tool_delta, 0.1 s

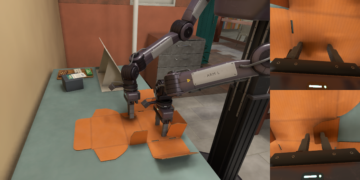R -3 501 731, 5 98 -18, -23 19 95, 30. L 136 520 654, 0 100 0, -24 0 97, 70. Base. Camera 1314, 2 45 89, 100 -4 0

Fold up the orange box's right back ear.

R499496512500500500499 L498498510500500500501 B500500499
